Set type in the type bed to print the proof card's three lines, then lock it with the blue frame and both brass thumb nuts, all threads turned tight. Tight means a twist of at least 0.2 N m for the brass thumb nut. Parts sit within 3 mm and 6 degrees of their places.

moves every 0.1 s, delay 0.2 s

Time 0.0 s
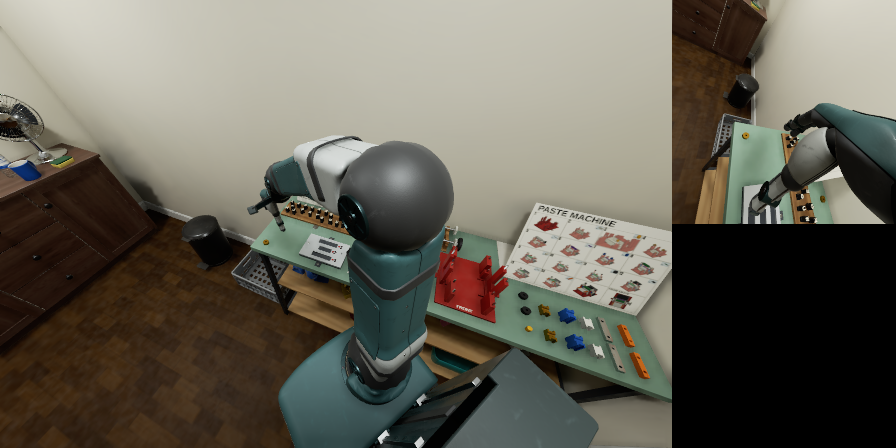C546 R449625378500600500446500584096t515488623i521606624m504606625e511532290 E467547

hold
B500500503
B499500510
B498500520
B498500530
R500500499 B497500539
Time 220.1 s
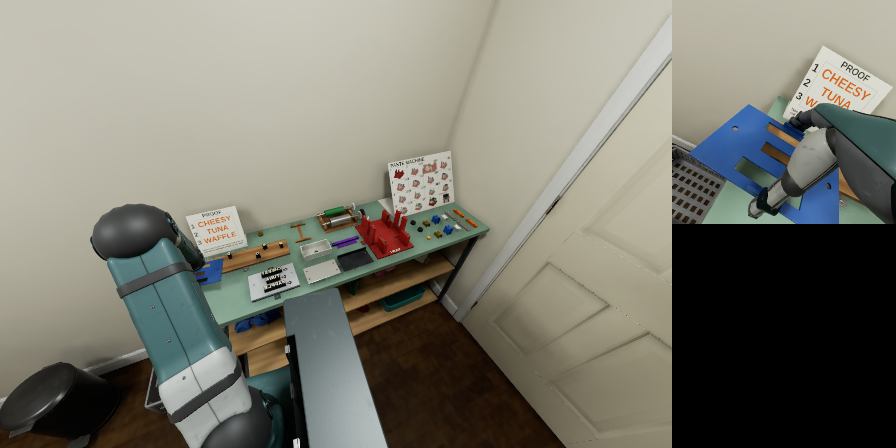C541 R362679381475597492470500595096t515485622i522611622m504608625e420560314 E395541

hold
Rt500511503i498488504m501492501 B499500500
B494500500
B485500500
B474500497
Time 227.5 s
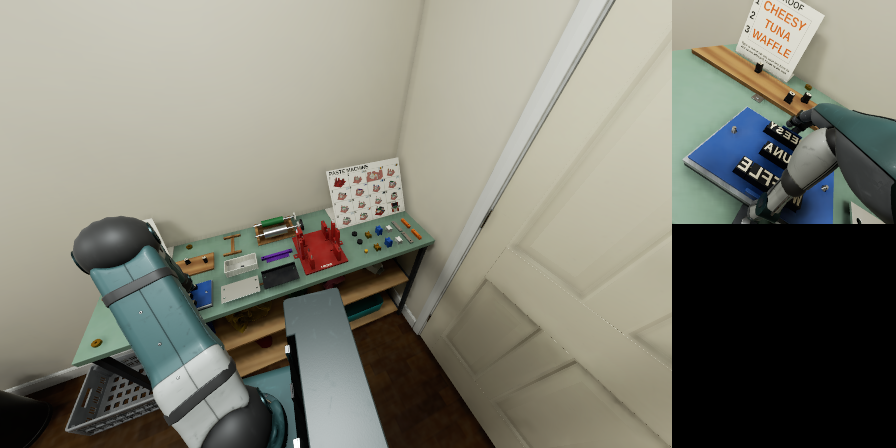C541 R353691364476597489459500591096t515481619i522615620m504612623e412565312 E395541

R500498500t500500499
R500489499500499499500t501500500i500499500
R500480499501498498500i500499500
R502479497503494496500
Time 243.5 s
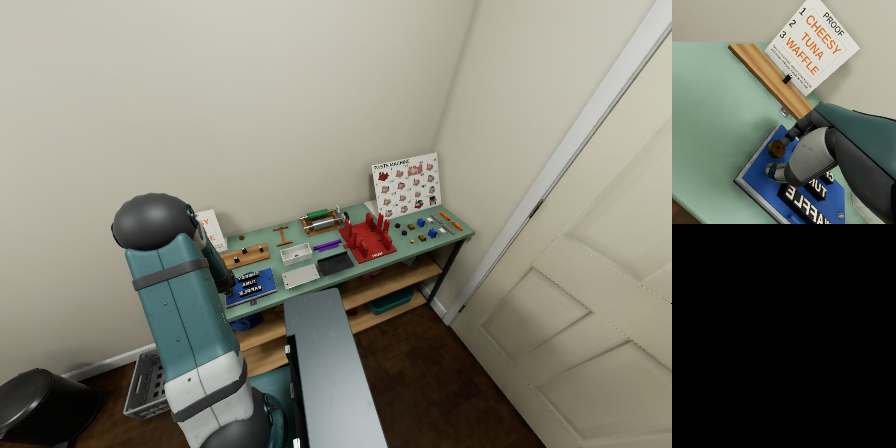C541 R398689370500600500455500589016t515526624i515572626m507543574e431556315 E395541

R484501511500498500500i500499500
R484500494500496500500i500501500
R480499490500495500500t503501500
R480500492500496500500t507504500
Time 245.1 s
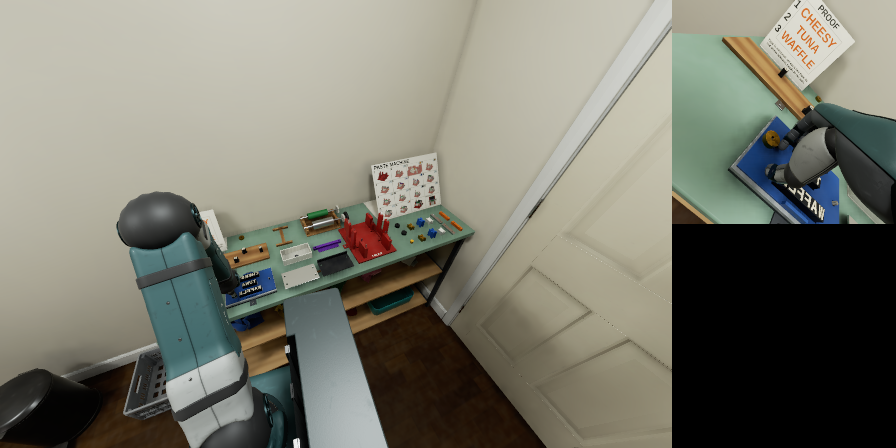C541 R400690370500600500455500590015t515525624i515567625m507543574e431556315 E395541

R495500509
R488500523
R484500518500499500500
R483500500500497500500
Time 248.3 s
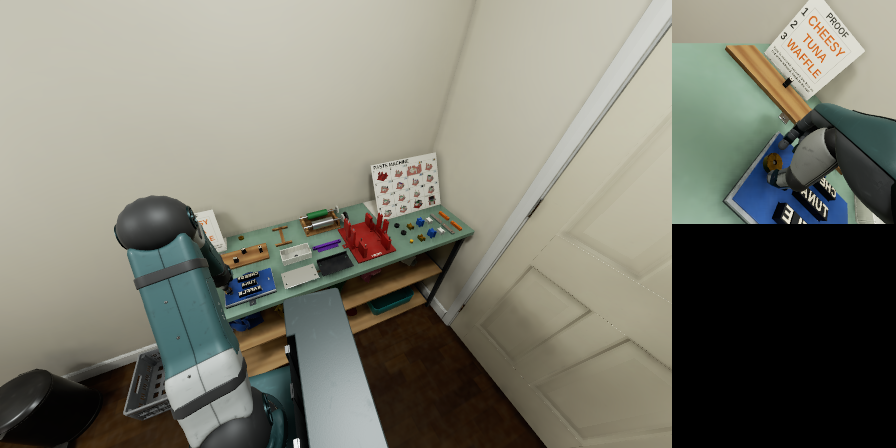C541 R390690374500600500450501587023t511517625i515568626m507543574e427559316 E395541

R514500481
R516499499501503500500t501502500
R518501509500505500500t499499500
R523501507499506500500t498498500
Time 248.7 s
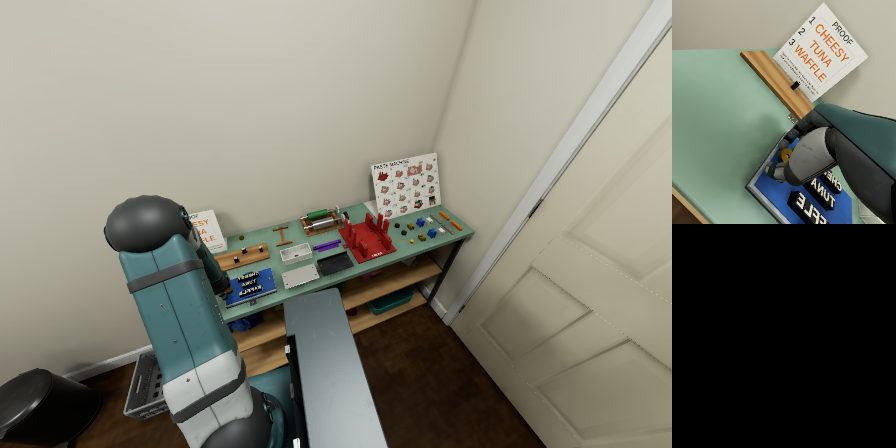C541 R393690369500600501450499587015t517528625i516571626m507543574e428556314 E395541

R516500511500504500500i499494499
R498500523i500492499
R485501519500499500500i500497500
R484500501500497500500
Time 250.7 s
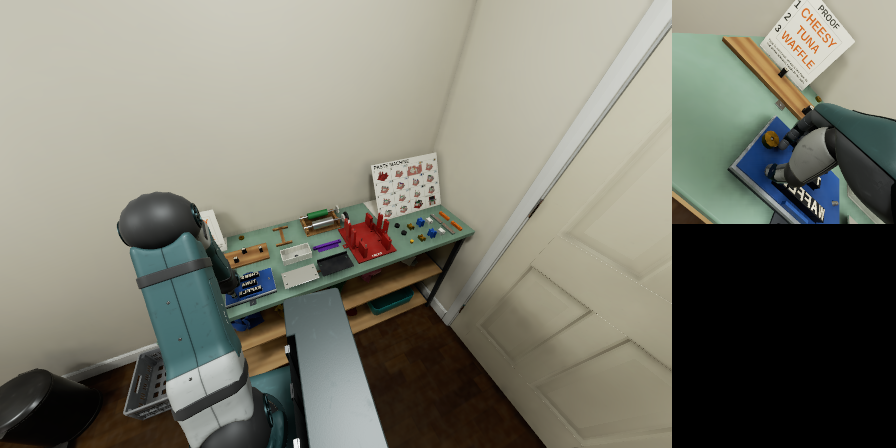C541 R400690370500600501455500589015t515525625i515568625m507543574e431556315 E395541

R485500523
R483500510500498500500
R483500493500496500500
R480500490500495500500t503501500
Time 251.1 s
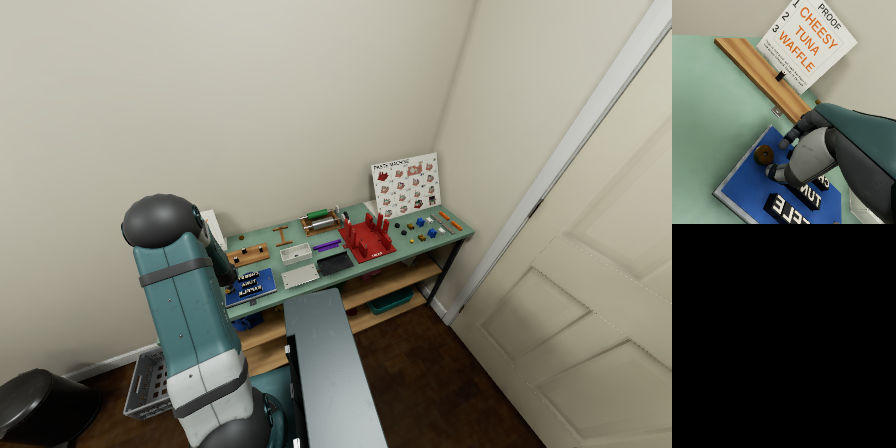C541 R395690376500600500454500589016t512524625i515568625m507543574e430558317 E395541

R480500492500496500500t508504500
R494500484t509509499
R509500477t507511498
R516500488500502500500t502504499
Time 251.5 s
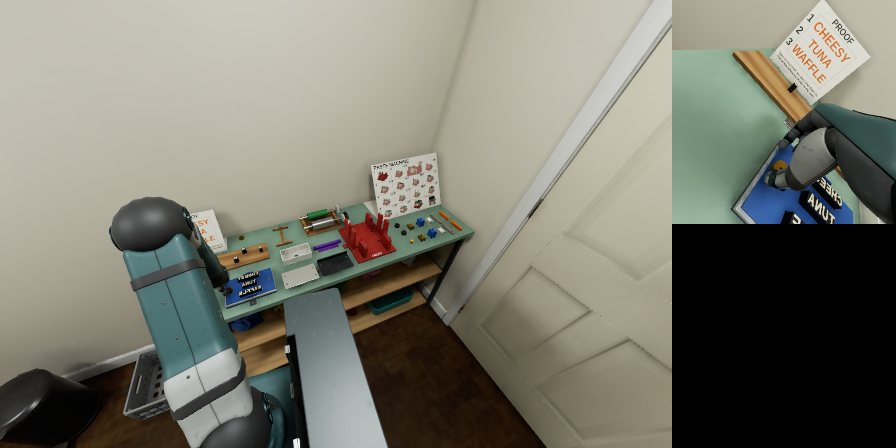C541 R390690371500600500449500586017t515523625i515568625m507543574e427558314 E395541

R517500506500504500500t499500500
R520501510500505500500t498498501
R522500508500505500500i499495500
R508500516i500493499
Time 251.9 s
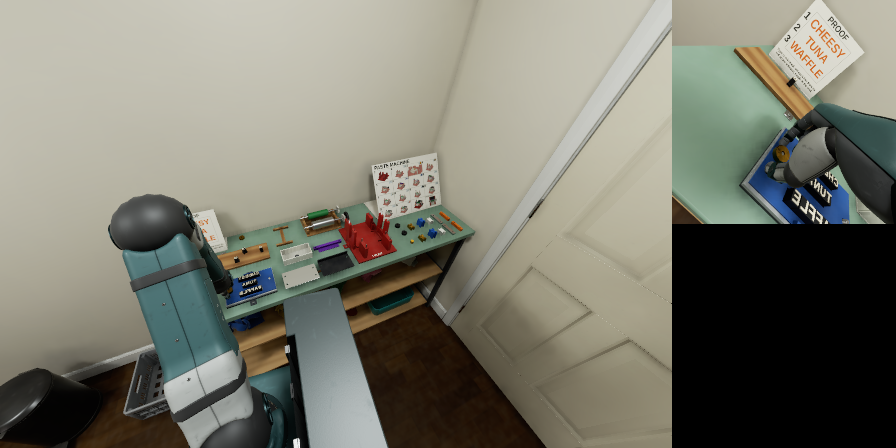C541 R396690370500600500453500588017t516526624i515574626m507543574e430556314 E395541

R491500524
R484501511500498500500i500499500
R484500494500496500500i500501500
R480500490500495500500
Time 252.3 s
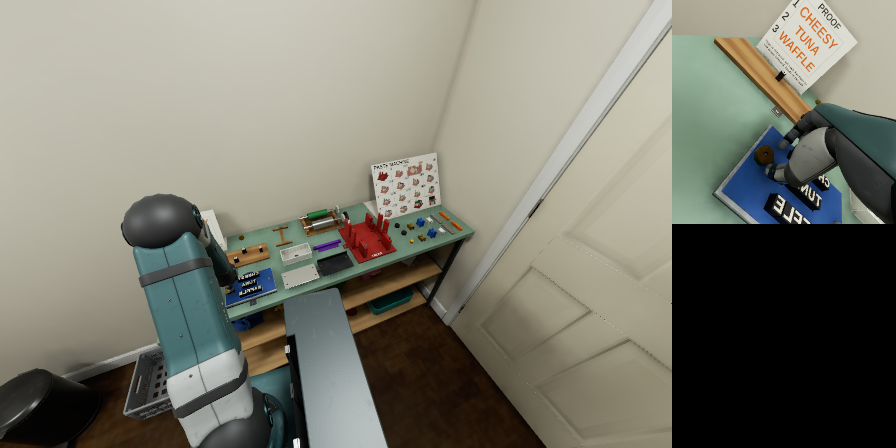C541 R395690376500600500454500589017t512524625i515567625m507543574e430558316 E395541

R480500491500495500500t509503500
R493500483t510508499
R509500477t508511499
R517500490500502500500t502504499
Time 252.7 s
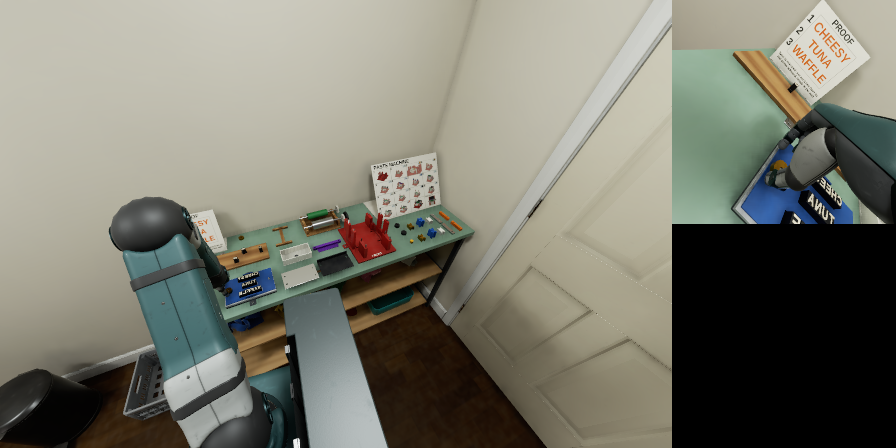C541 R390690370500600500449500586017t515523625i515568625m507543574e427558314 E395541

R517500506500504500500t499500500
R520501510500505500500t497498500i499499500
R524500510500506500500i499498500
R510500518i499493499
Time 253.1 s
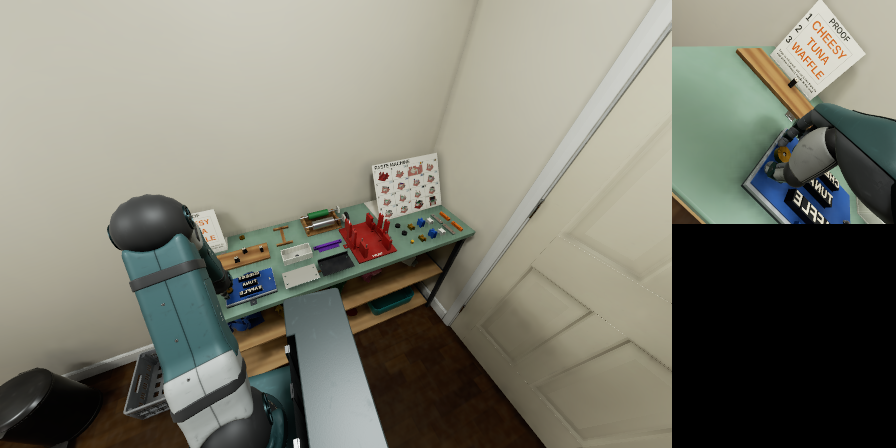C541 R396690370500600501453499588017t517526624i516574626m507543574e430556315 E395541

R491500524i499495499
R484501511500498500500i499499500
R484500494500496500500
R481500489500495500500i501499500
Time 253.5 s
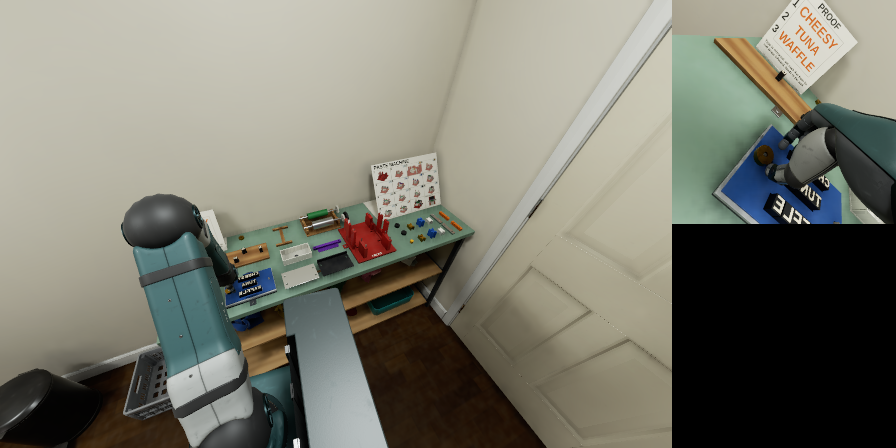C541 R395690376500600500454500589016t512524624i515568625m507543574e430558317 E395541

R480500490500495500500t507502501i501500500
R493500483t512507501
R509500477t510510500i500501500
R516500489500502500500t506506499
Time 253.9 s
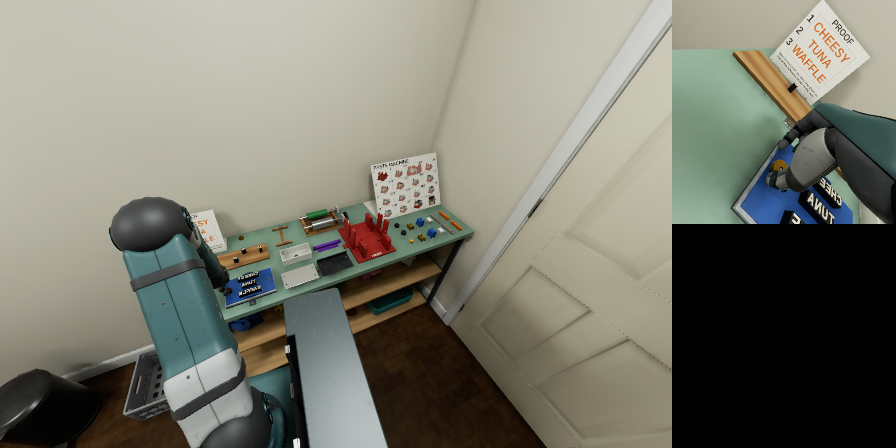C541 R390690371500600500449500586018t514523625i516568625m507543574e427558315 E395541

R517500506500504500500t502503499
R520501510500506500500t498499500
R524500505499506500500t496497500i498495499
R517500501i499493499
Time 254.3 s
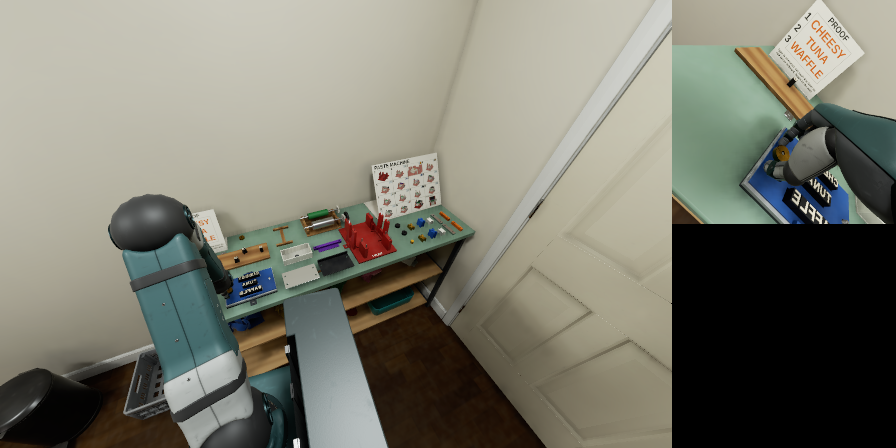C541 R396690370500600501453499588015t519528624i516574626m507543574e430556314 E395541

Ri500493499
Ri500499500
R501500500
R500497500t500497500i500505500
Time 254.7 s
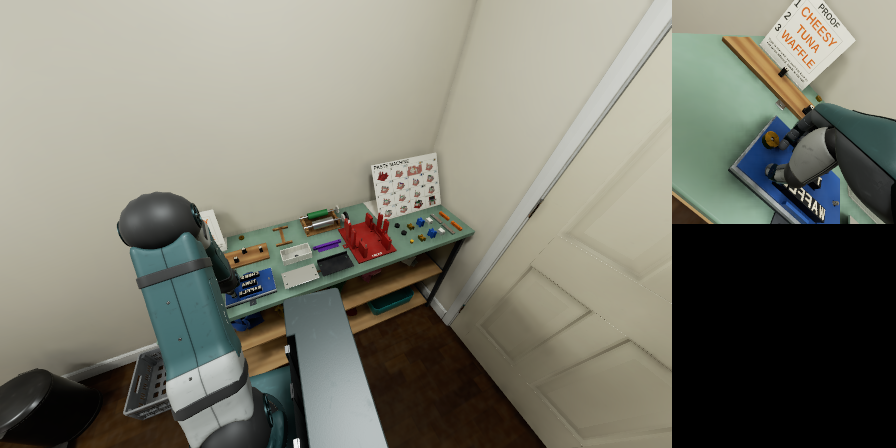C541 R400690370500600500456500590014t515525624i515567625m507543574e432556315 E395541

R500488500
R500481504500501501500i500503500
R499481517500506504500
R497486532500511507500
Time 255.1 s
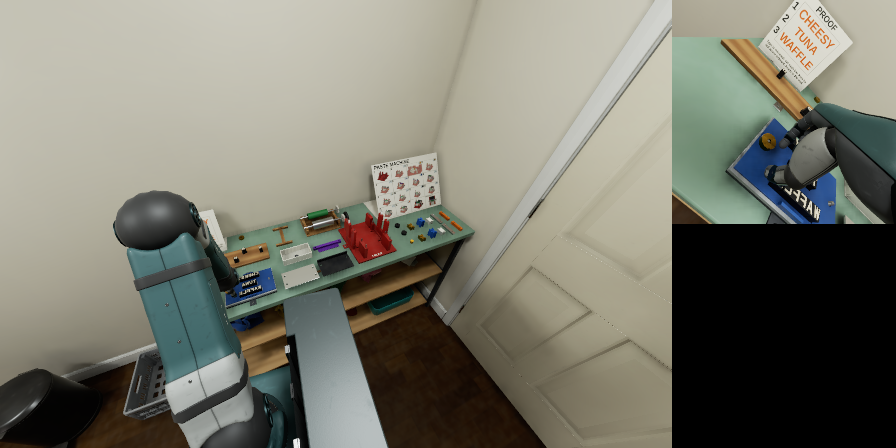C541 R400685371500600500456500590019t515523624i515571625m507543574e433553312 E395541

R497494539499514509500
R497498541499514509500
R497499541500514509500
R497500542501514510500
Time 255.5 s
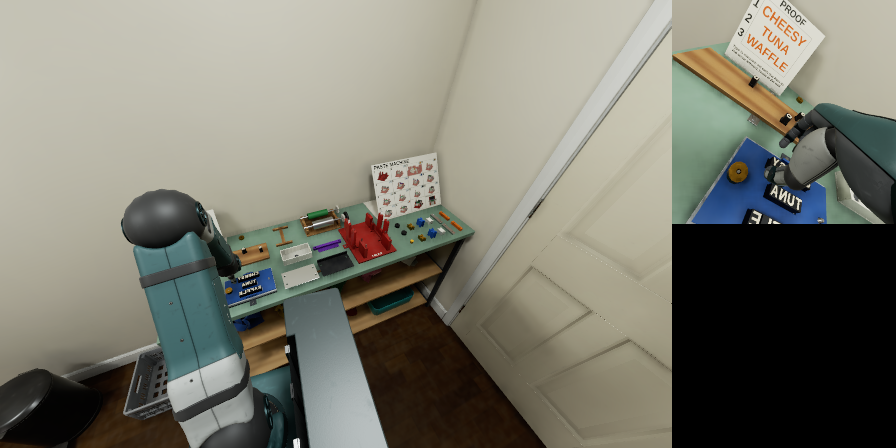C541 R398682386488599500475497597020t515522624i515571625m507543574e434556316 E395541

R498501542500514510500
R498500543500514510500
R497500543501513511500
R498501543501513511500
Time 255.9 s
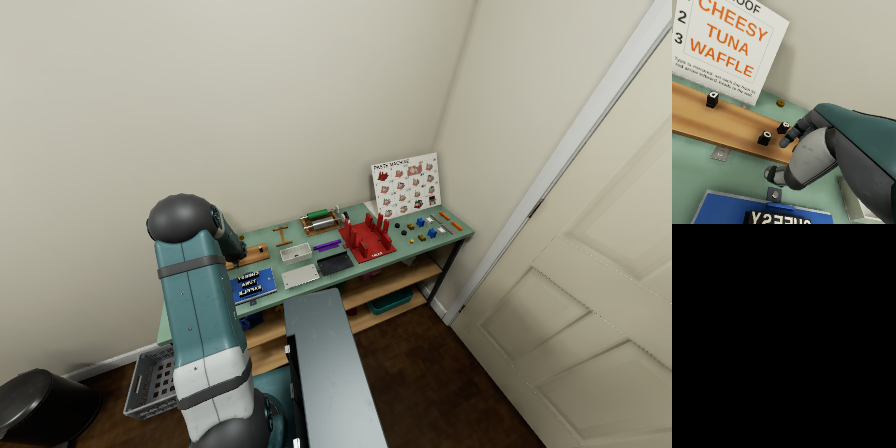C541 R396682405473596503496496600020t515522624i515571625m507543574e434564324 E395541

R498501544500513511500
R497500544500513511500
R497500544501512512500
R498503543501512511500
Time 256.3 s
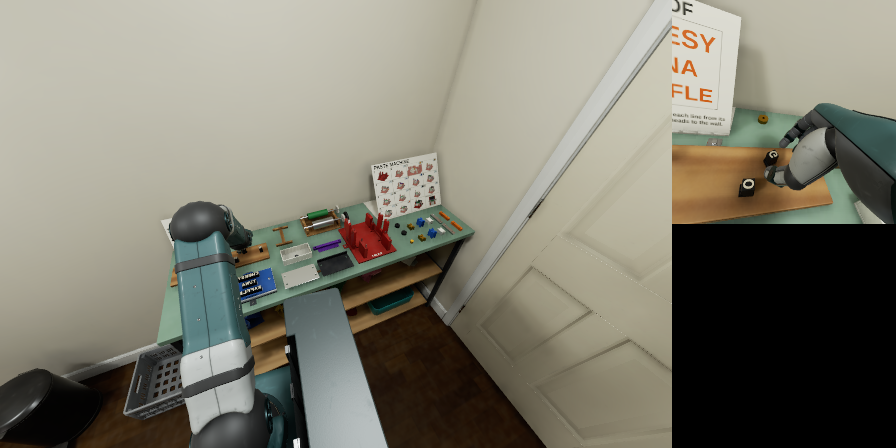C541 R394682424459591510517497599020t515522624i515571625m507543574e434573332 E395541

R498509537501510510500
R498514528501508508500
R500516515
R501515505
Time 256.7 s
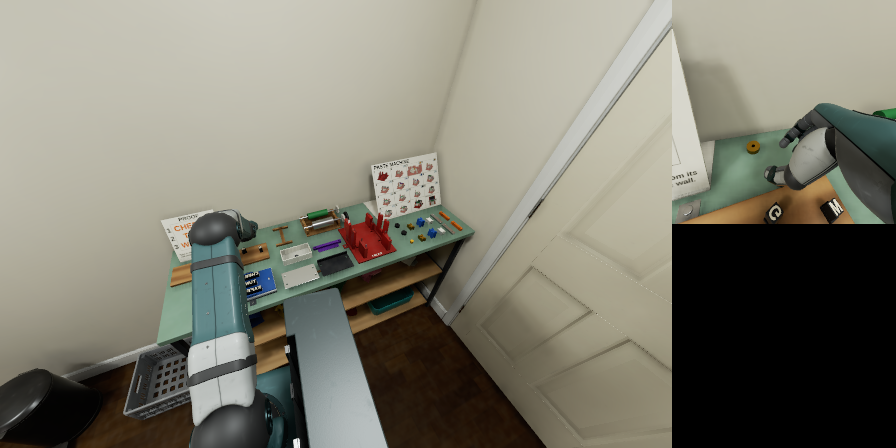C541 R392685441448584517532500595020t515522624i515571625m507543574e433586338 E395541

R501509501501501501500
hold
R501500499500500500500
hold
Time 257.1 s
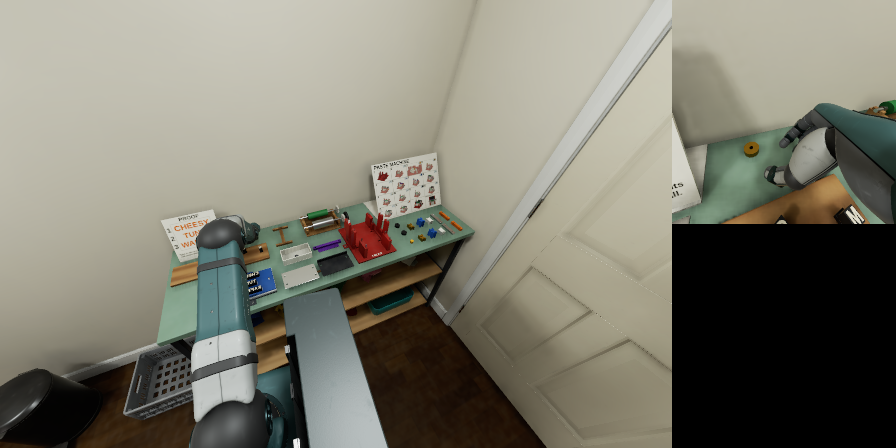C541 R392689442447583519533500594020t515522624i515571625m507543574e433590340 E395541

R499500501t500501500
R492501505500499500500
R485502509500498500500
R479503514500497500500
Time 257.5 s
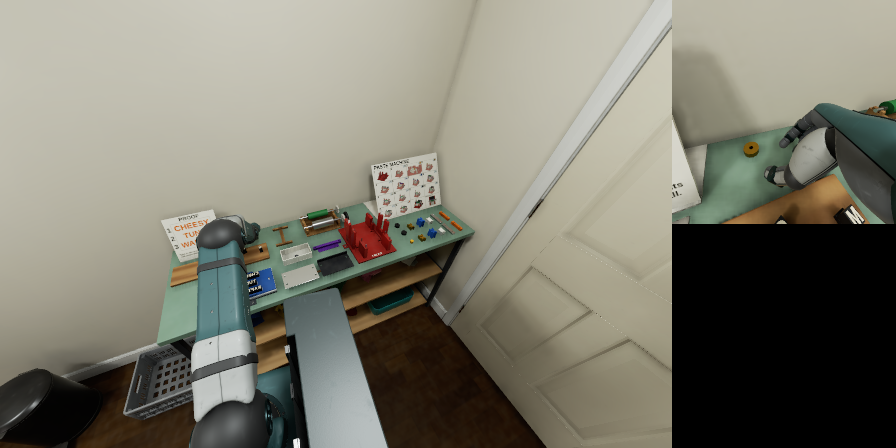C541 R391689443447583518533500595019t515523624i515571625m507543574e432592340 E395541

R476505515500497500500
R481507512
R490509507
R496510503
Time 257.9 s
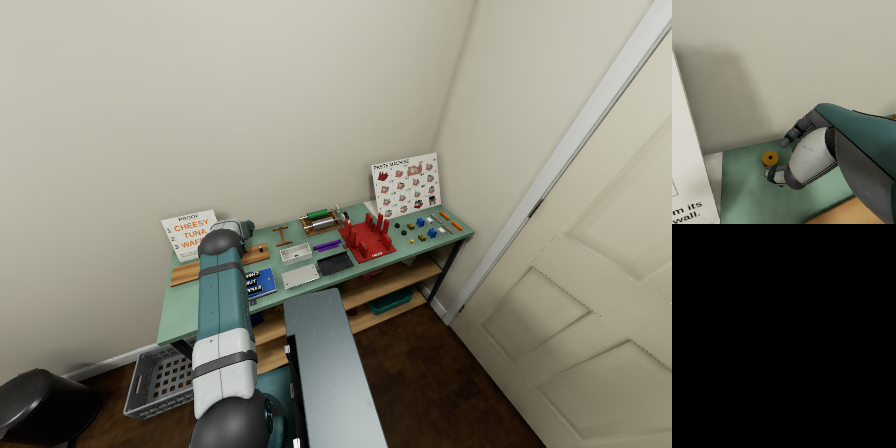C541 R382692449447583516529500596019t515523624i515571625m507543574e429602342 E395541

R499509500
R499505500
hold
Rt500499500
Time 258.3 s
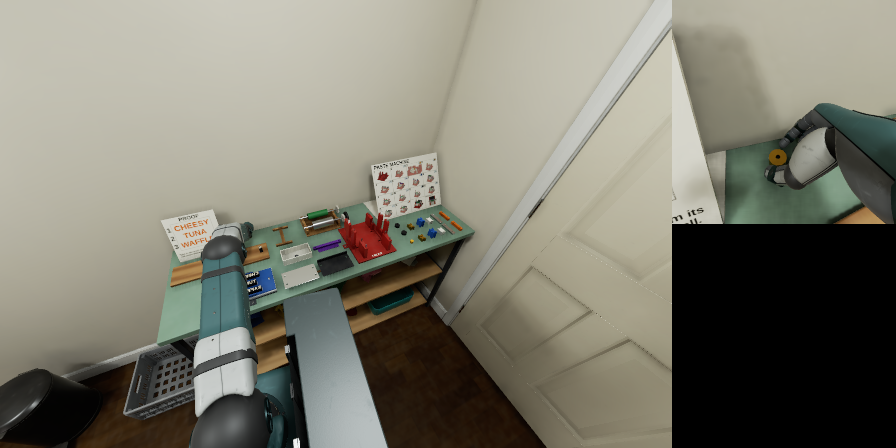C541 R381695450446583516529500596019t515523624i515571625m507543574e429606343 E395541

Rt500504500i500496500
hold
Ri500496500
Rt500504500i500496500
Ri500496500
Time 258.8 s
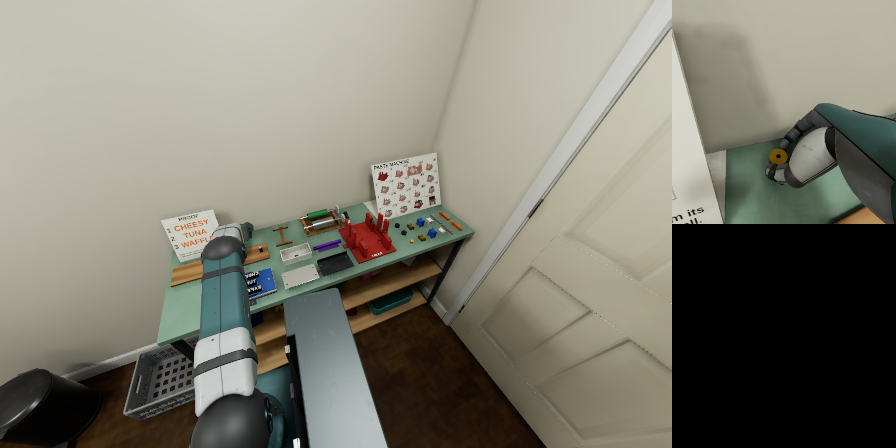C541 R381695450446583516529500596014t516527624i515568625m507543574e429606343 E395541

Rt499503500i500496500
Rt499501500i500498500
Rt500504499i501495499m500500498
Rt500505499m500500497
Rt500507498i501493498m500500497
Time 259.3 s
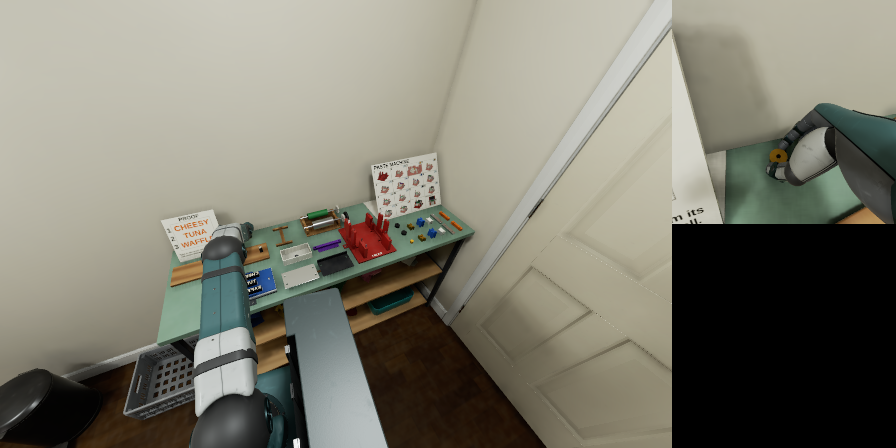C541 R381695450446583516529500596011t515528624i516565625m507543572e429606343 E395541

Rm500500497
Rm500500497
Rt500506499m500500497
R500497500m500500497
R500486500
R502474498m500501498
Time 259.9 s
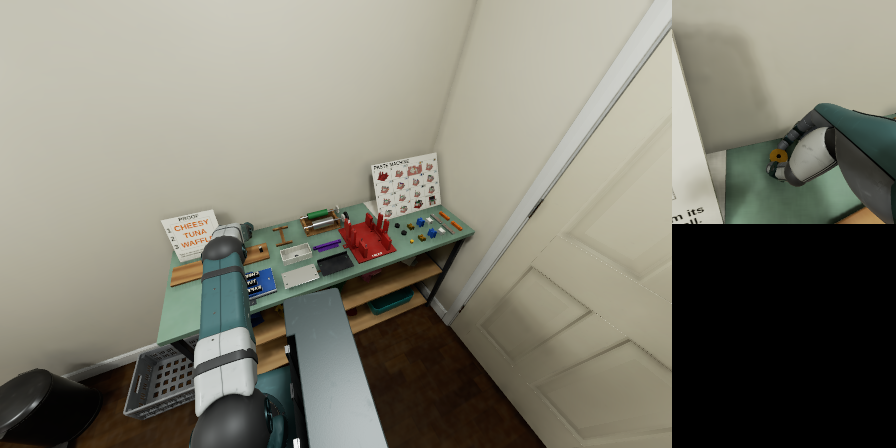C541 R381695450446583516529500596010t515528624i515565625m507544568e429606343 E395541

R508466490
R515467481
R524480470500502500500t501507498m500500499
R531494461500503500500
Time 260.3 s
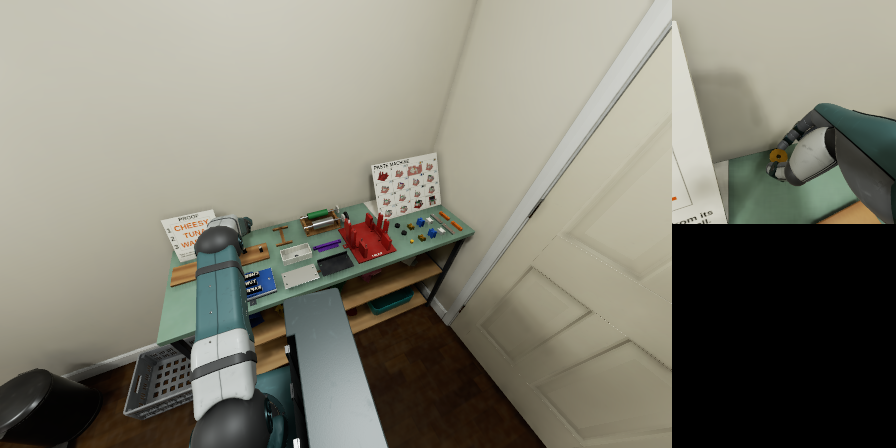C541 R384682445447583517530500596011t515528624i515565625m507545566e431591339 E395541

R533499457500503500500
R533500457499503500500m500500499
R534501457499503499500
R534501457499503499500
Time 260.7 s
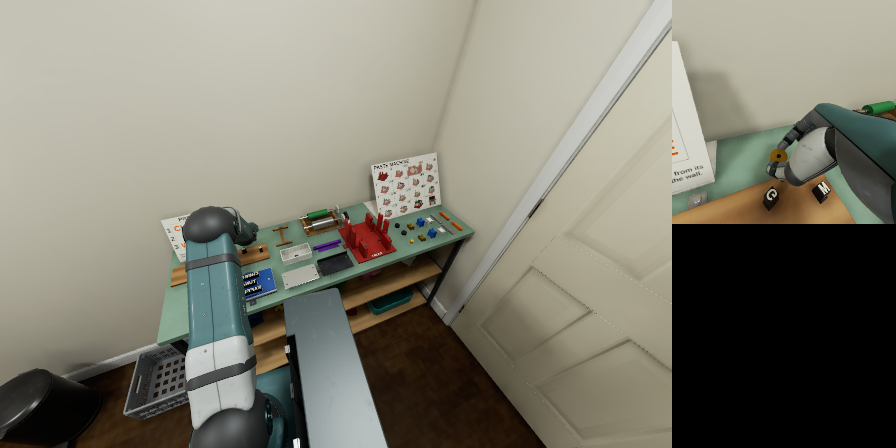C541 R398680428447582520534500594010t516529624i515565625m507544565e436574333 E395541

R534501457499504500500
R534501457499504500500
R534501457500504500500
R534501457500505500500
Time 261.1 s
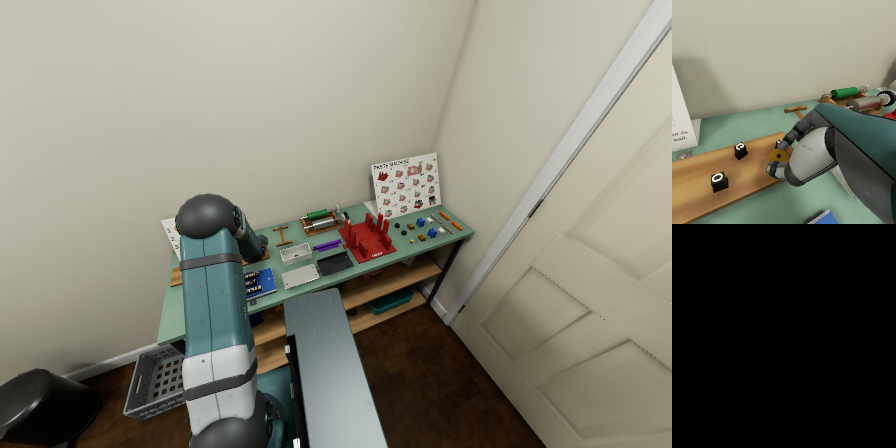C541 R413680409448583522539500592010t516529624i515565625m507544564e442563326 E395541

R532501459499505500500
R528503465499504500500
R518509479
R508513491500501500500
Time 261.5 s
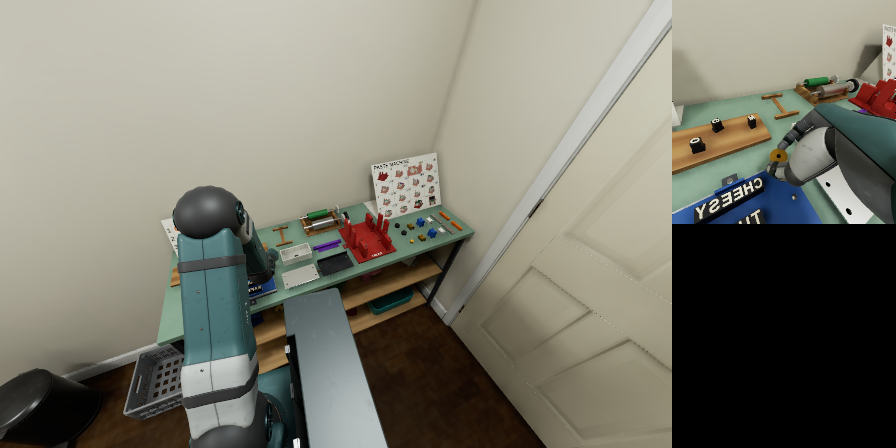C541 R427681392450583526546500589010t516529624i515565625m507544564e447557321 E395541

R502509497t501506499
R501503499499500500500i501495499m500500501
Ri500495499
Rt500504499i500497499m500500502
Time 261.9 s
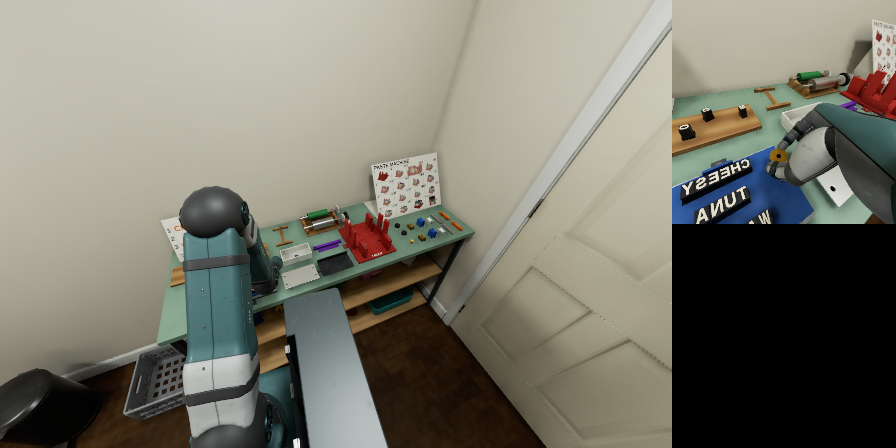C541 R429684389450583526547500588011t516529624i515565625m507544564e448558323 E395541

Ri500496499
Rm500500502
R501501497
R502503492
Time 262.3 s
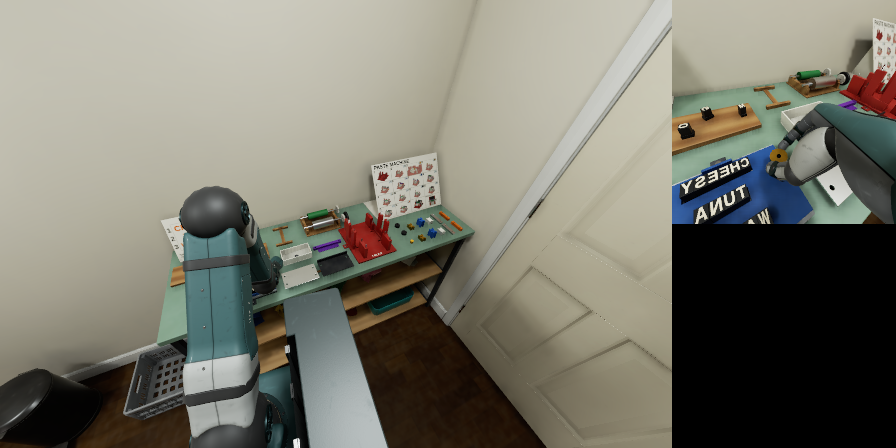C541 R429684389451583526547500588011t516529624i515566625m507544566e448558323 E395541

R503506491
R502508494500500500500
R501507497
R501505499
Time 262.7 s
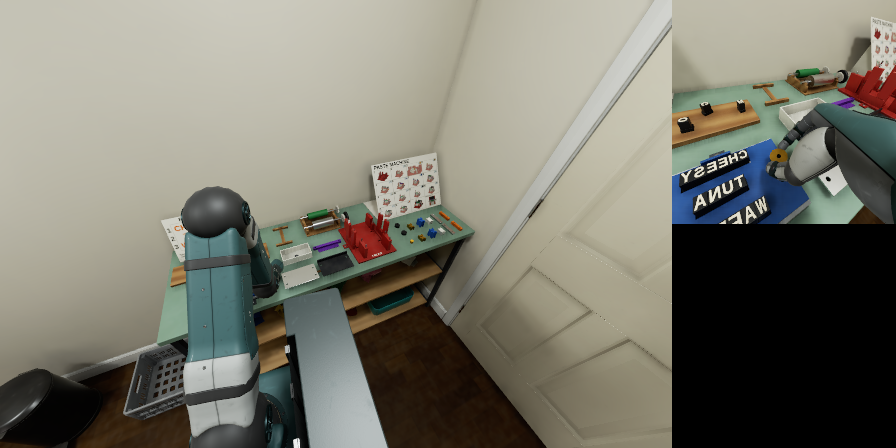C541 R430687386451583526547500588011t516529624i515566625m507544567e448560324 E395541

R500503500
R500503500
R500503500
R500502500
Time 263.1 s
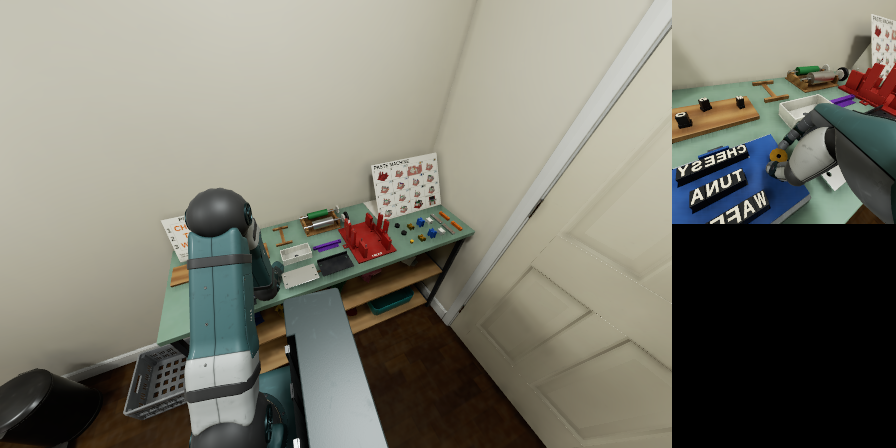C541 R430689386451583526547500588011t516529624i515566625m507544567e448561325 E395541

R500501500
hold
R501501500
hold
R500501500
hold
Rt499505499
Rt499502500i500498500
Rt500499500i500501500
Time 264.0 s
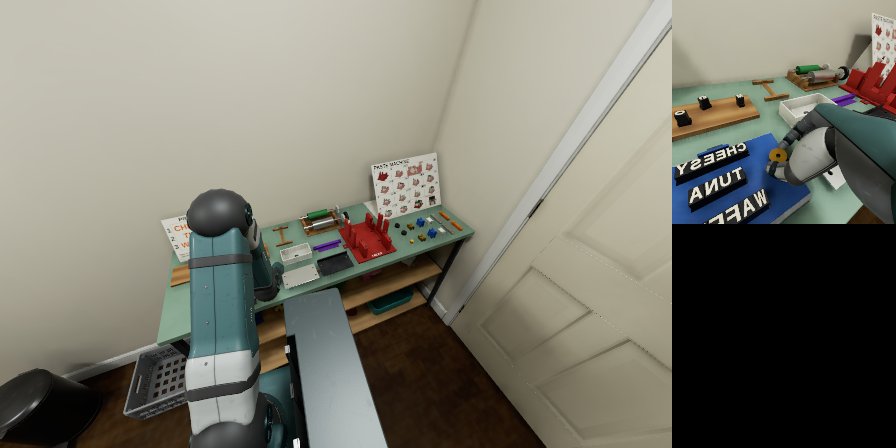C541 R430689386451583526547500588012t516528624i515566625m507544567e448562326 E395541

Rt500497500i500502500
Ri500503500
Rt500498500
Ri500501500m500500501
R500500500499498498500m500500502
R500499501497495494500t499500500
R499498502496491491500m499500502
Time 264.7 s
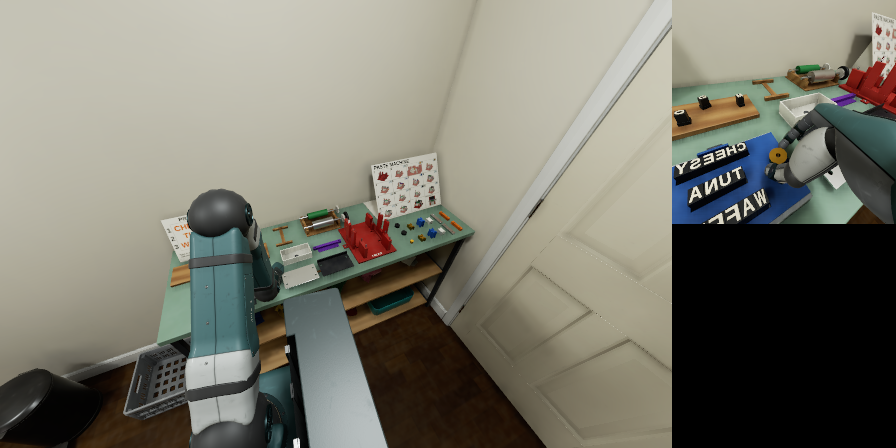C541 R430690386451583526547500588015t516526624i515568625m507544568e448561326 E395541

R498498502496489489500m499500502
R498499502496488488500
R498499502496487487500m500500502
R498499501496486488500m500500502
